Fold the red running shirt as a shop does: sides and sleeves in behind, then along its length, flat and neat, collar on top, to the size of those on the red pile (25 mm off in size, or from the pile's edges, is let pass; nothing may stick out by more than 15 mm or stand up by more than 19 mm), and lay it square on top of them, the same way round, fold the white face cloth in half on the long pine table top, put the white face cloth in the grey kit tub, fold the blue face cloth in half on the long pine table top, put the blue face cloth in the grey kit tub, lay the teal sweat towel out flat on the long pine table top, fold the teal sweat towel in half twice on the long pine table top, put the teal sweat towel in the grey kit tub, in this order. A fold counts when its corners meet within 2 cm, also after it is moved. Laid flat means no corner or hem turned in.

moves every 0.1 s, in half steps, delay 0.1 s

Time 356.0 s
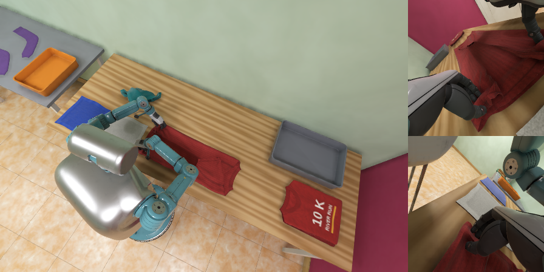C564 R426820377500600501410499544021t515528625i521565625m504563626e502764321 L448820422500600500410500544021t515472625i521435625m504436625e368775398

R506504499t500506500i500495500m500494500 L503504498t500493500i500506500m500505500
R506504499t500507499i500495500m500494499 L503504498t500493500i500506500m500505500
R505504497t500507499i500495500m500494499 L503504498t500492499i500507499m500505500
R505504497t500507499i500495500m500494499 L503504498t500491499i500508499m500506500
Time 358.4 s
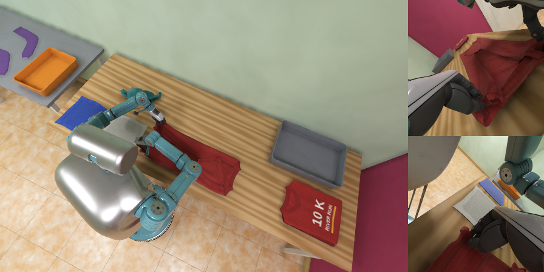C564 R429808376504600498410505544002t515535624i521552626m504553626e505758323 L451807420504600498410505544000t515463625i522449626m504448626e368773401

L500498500
R500500500
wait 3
R500500500
hold
hold
R500498500 L500498500
R500494500 L500494500
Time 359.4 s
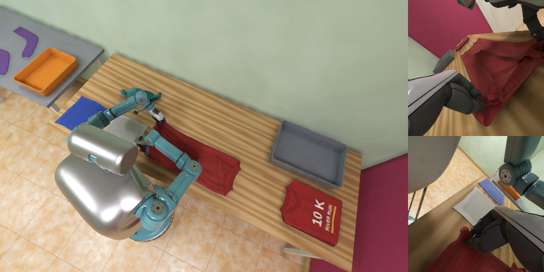C564 R429806376505600497410505544002t515535624i521552626m504553626e505757324 L451806420505600498410505544000t515463625i522449626m504448626e368773401

R502488499499500498500 L502486499499500498500
R502482499498500497500 L503482498498500497500
R503474498498500497500 L503474498499500494500
R505468497499500494500 L506468499499500494500
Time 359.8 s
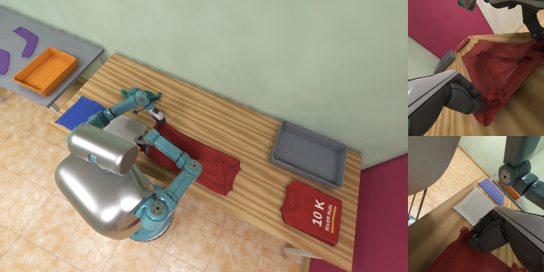C564 R430804375506600497410507544002t515535624i521552626m504553626e506756324 L451804420506600497410506544000t515463625i522449626m504448626e368772401

R511462495499500494500 L510462497497500495500
R513458494496500493500 L513458494497500495500
R515454493496500493500 L514456492497500495500
R514454492496500493500e516452514 L515454491496500493500
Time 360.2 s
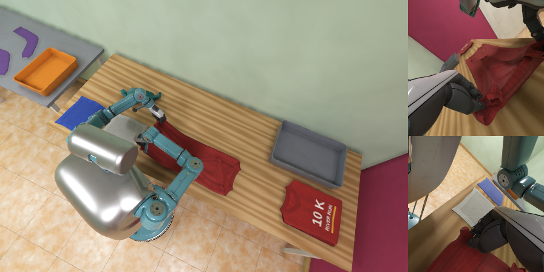C564 R432796374510599495411511544002t515535624i521552626m504553626e507751326 L453796419510599495411511544000t515463625i522449626m504448626e369771403

R517452490497500495500e522440513 L520450490496500493500
R524450490497500495500e522446505 L524450490497500495500
R527450486497500495500e521460499 L528450488499500494500
R528450485497500495500 L528450485497500495500
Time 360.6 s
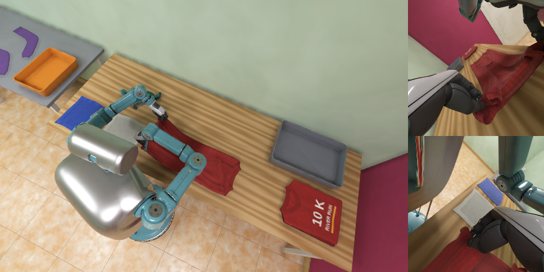C564 R436786373514599493411516543002t515535624i521552626m504553626e511741328 L458786417514599493411516543000t515463625i522449626m504448626e372769405

R531450486497500495500 L530450484497500495500
R533452485497500495500 L533452485497500495500
R530456484497500495500 L530456484499500494500
R528460485497500495500 L530460484497500495500
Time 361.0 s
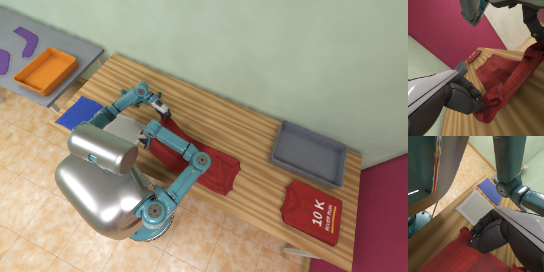C564 R443776369518598491412520543002t515535624i521552626m504553626e516734327 L464776414518598491412520543000t515463625i522449626m504448626e379767407

R529462487497500495500 L528464485498500497500
R531464486497500495500 L531466486498500497500
R528470485 L529468487500500496500
R525474487498500497500 L525474487498500497500
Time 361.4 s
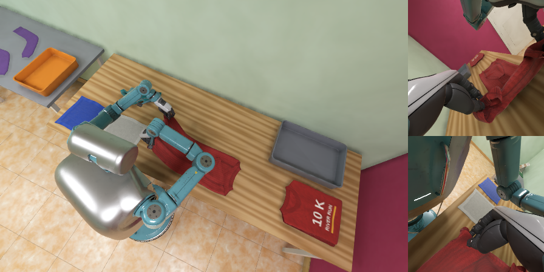C564 R449768366521597490413524543002t515535624i521552626m504553626e519729325 L471768411521597490413523543000t515463625i522449626m504448625e385765408

R520480490 L520480490498500497500
R515486493498500497500 L515486493
R511490495t504531487 L511490495
R507494496 L507494496
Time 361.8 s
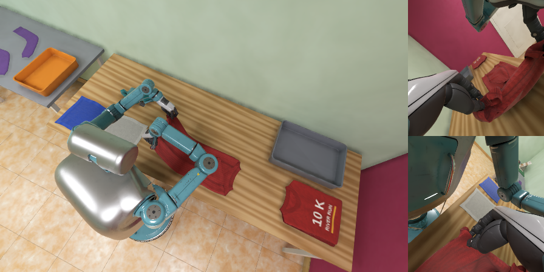C564 R453763364523597489413525542002t515535624i521552626m504553626e522726323 L475764408523597489413525542000t515463625i522449626m504448625e390764409

L503498498499500498500
Ri498479490
Rm501489494
hold
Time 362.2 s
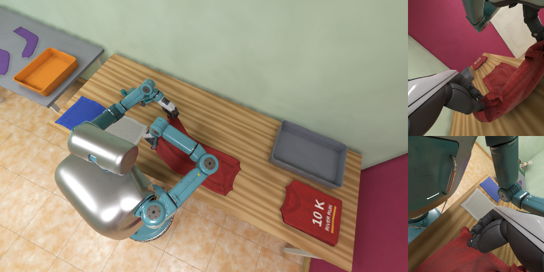C564 R454762363523597488413526542002t515535625i521552626m504553626e523726322 L476762408523597488413526542000t515463625i522449626m504448625e391763409

hold
Ri499479490
hold
hold
Rt504532486
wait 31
B500499500
B501494500
B504485500
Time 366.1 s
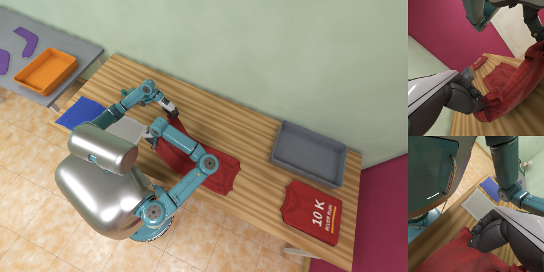C564 R455762363523596488413526542002t515535625i521552626m503552625e523726322 L476762408524596488413526542000t515463625i522449626m504448625e391763409

B507474500
B510464500
B513455501
B515447501
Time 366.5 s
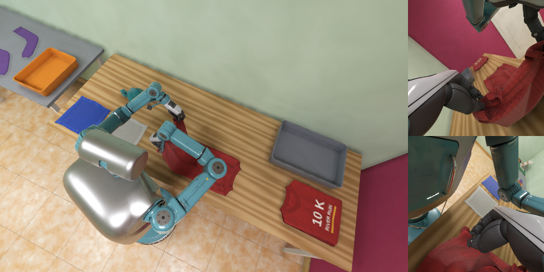C564 R464762359524596488413526542002t515535625i521552626m503552625e532726317 L485762403524596488413526542000t515463625i522449626m504448625e400763404

B516441500
B517438500
B518437500
B517438501
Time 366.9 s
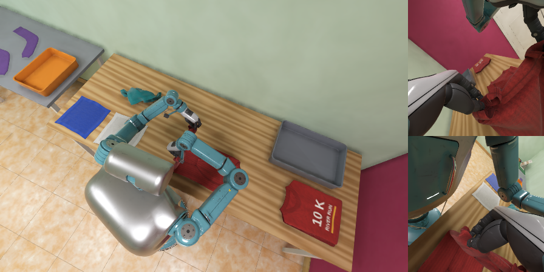C564 R490762345523597488413526542002t515535625i521552626m503552625e555726306 L512762390524597488413526542000t515463625i522449626m504448625e423763393

B516441501
B515446500
L498498501 B514452500
R499500503 B511460500
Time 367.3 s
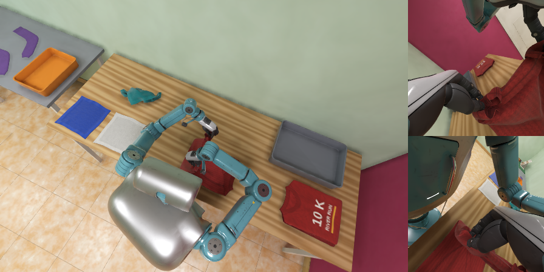C564 R514762334523597488413526542002t515535625i521552626m503552625e580726295 L536762379523597489413526542000t515463625i522449626m504448625e447763381

B508470500
B505481500
hold
hold
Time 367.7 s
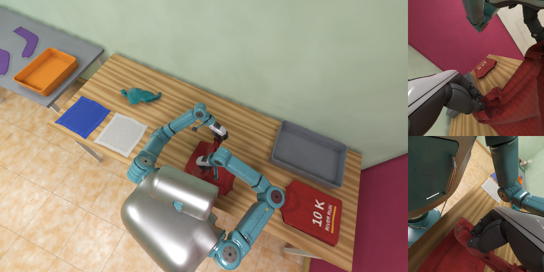C564 R525762329523597489413526542002t515535625i521552626m503552625e593726288 L547762373523597489413526542000t515463625i522449626m504448625e460763374

hold
hold
hold
hold
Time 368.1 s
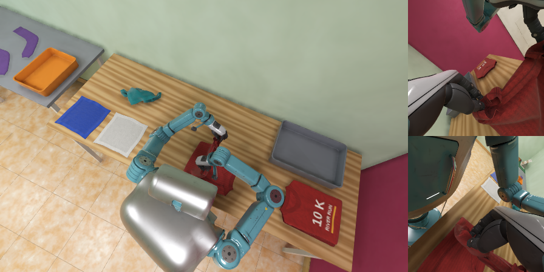C564 R524762329523597488413526542002t515535625i521552626m503552625e593726288 L546762374524597488413526542000t515463625i522449626m504448625e460763374

hold
hold
hold
hold
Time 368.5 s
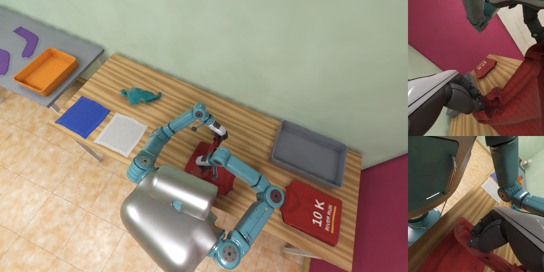C564 R524762329523597488413526542002t515535625i521552626m503552625e593726288 L546762374524597488413526542000t515463625i522449626m504448625e460763374

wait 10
R495500503 L495500503
R490500506 L490500506
R478500511 L478500511
R467502515 L469502514
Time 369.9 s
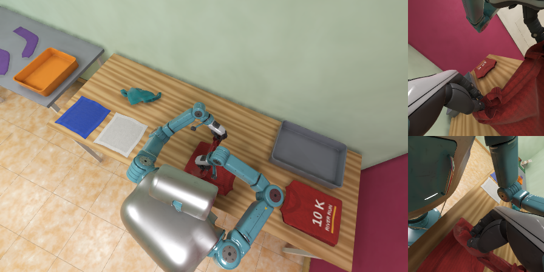C564 R523762330523597488413526542002t515535625i521552626m503552625e592726289 L545762375524596488413526542000t515463625i522449626m504448625e460763375

R462502518 L462502518
R459502520 L460502522
R459502520 L459502520
R459502520e468480524 L459502520
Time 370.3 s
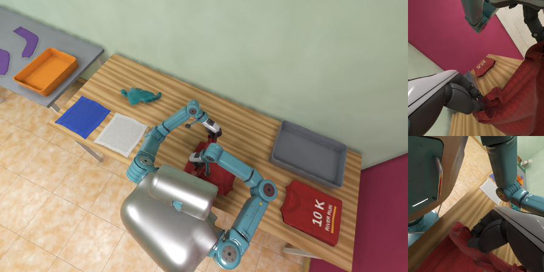C564 R515763334523596488413526542002t515535625i521552626m503552625e586725294 L537763379524596488413526542000t515463625i522449626m504448625e453764375

R459502520e469466521 L459502520
R460500522e469462521 L461502521
R460500519e469464519 L463502520501502502500
R466502518e472466515 L466504518
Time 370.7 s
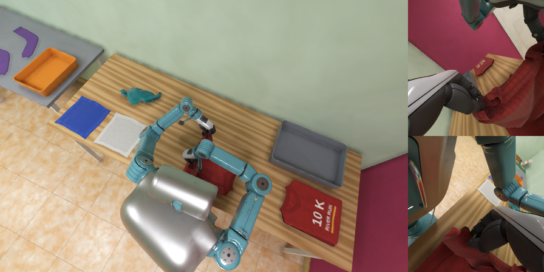C564 R507763338524596488413526542002t515535625i521552626m503552625e579720299 L529763382524596489413526542000t515463625i522449626m504448625e446763375

R475500513e477470509 L473500514
R484500508503502501500e487482506 L484500508
Re495494503 L493500504
R499502503500500500500
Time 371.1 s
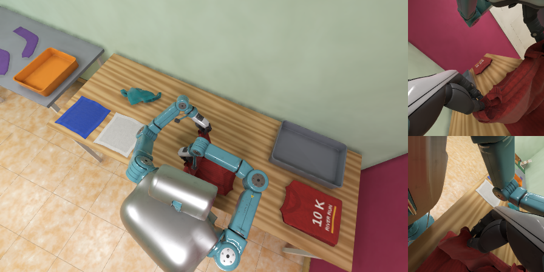C564 R501763341524597489413526543002t515535625i521552626m503552625e574714302 L523763385523597489413526543000t515463625i522449626m504448625e442762375

hold
hold
hold
hold
hold
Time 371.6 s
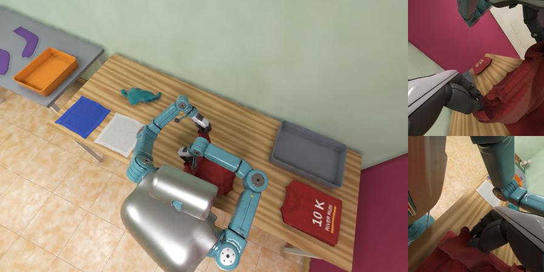C564 R501764341523597489413526542002t515535625i521552626m503552625e573714302 L523763385523597489413525543000t515463625i522449626m504448625e442763375

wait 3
R502506499501500502500 L500506500
R502514499502500503500 L500514500501500502500
R503522501503500505500 L501524502503498505500
R501528502503500505500 L503530501504498507500
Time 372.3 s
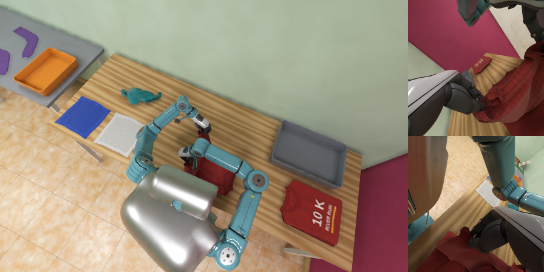C564 R502765341522597490413524543002t515535625i521552626m503552625e574715301 L523765385522597489413524543000t515463625i522449626m504448625e442763375

R503532501501500506500 L503532501504500507500
R503532501502498508500 L501532502504500507500
R503526501504498507500 L501526502503500505500
R500520500 L500518500500500504500
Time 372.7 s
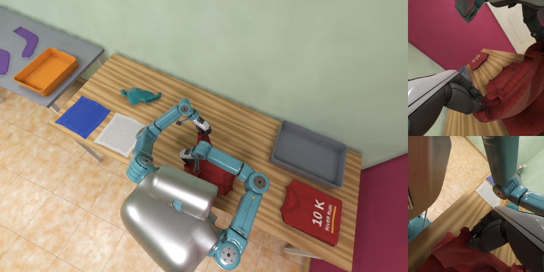C564 R502772341517598492411519542002t515535625i521552626m503552625e577720300 L523772386517598492412519543000t515463625i522449626m504448625e442764374

R500510500501500502500 L500510500
hold
hold
R500500500
